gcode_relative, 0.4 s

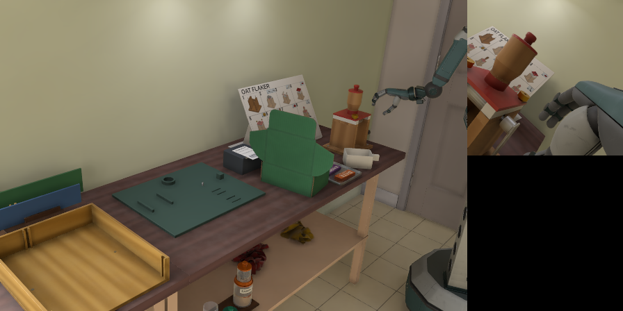R 71 562 986, -4 54 -84, 13 84 53, 49, tips 15 15 124, 21 79 126, 4 79 126. Base. Camera -2106 540 1613, 87 29 -40, 33 -94 5

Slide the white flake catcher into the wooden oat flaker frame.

G91 G1 X-7.4 Y-1.6 Z14.5 A0.3 B-1.3 C1.3 S49.5
